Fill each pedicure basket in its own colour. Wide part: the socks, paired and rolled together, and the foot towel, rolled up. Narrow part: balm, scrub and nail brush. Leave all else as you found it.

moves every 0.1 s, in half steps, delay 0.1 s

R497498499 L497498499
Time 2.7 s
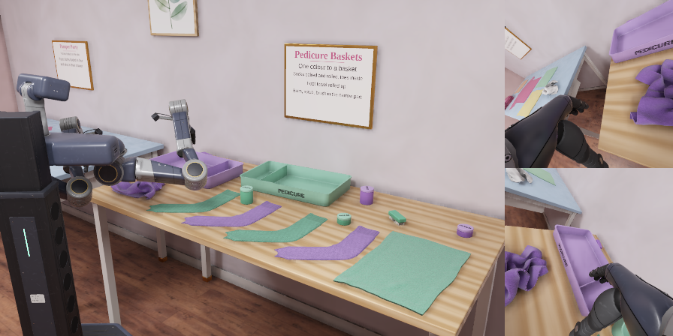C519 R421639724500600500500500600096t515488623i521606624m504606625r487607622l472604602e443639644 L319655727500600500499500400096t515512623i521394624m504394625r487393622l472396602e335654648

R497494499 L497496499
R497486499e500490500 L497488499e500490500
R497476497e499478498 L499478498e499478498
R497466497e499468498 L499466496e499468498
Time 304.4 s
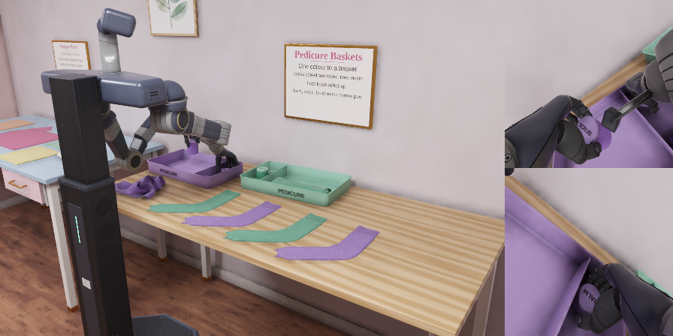C519 R463681772500600500563500577056t515511624i521582626m504582626r488577621l473580609e464608677 L425647782505600505440507421047t515484624i521423625m504421626r488428622l472426609e365644714

R499496496
hold
Ri499499500
R501496497
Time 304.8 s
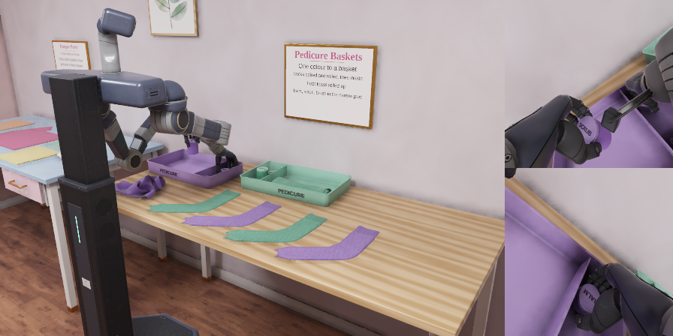C519 R462680772500600500563500578056t515511624i521582626m504582626r488582621l473585609e464608677 L425647782505600505440507421047t515484624i521423625m504421626r488428622l472426609e365644714

R501480497
R501460496
R502436493
R505420490501500502500
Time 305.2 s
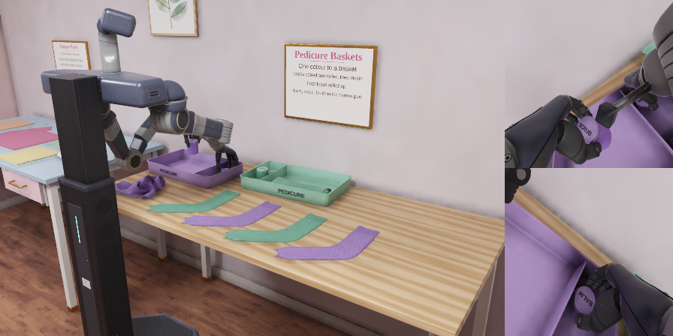C519 R463675772500600500563500577055t515511624i521582626m504582626r488582621l473585609e466607676 L425647782505600505440507421047t515484624i521423625m504421626r488428622l472426609e365644714

R517422474e548470478
R527436454e558478465
R539452437e563486453
R543462432e561492443
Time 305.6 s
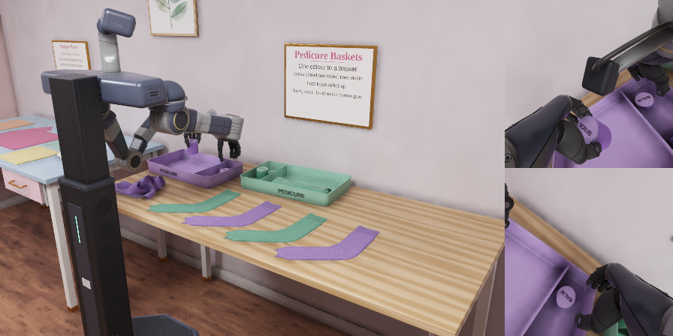C519 R467659766500600500563500577055t515511624i521582626m504582626r488582621l473585609e476601671 L425647782505600505440507421047t515484624i521423625m504421626r488428622l472426609e365644714

R544468427e558494438 Lt502480496m500509497
R541472426e551498436
R536480421e547498430
R530488417
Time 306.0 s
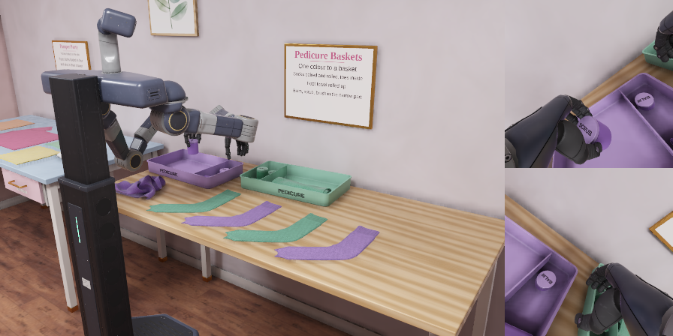C519 R477653750500600501563500577055t515511624i521582626m504582626r488582621l473585609e489600658 L425647782505600505440507421047t516484624i521423625m504422625r488428622l472426609e365644714

R530492415
R527496414500498500500
R527496414e526504418
R528496416e522498417 Lt500480496i500511499
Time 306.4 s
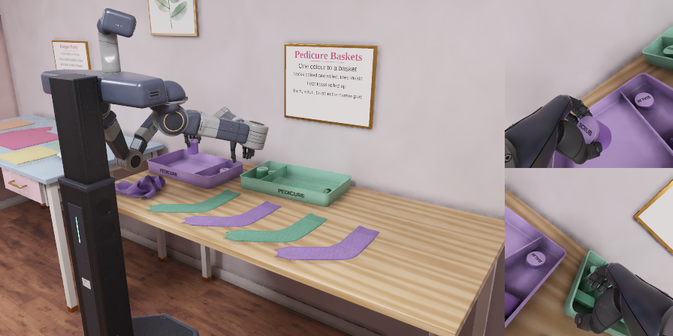C519 R483652732500600501563499578055t515511624i521582626m504582626r488582621l473585609e498602640 L425647782505600505440507421047t516484624i521423625m504422625r488428622l472426609e365644714

R528494416e516498417
R526494416e511498415
R526494416498498501500
R526494416
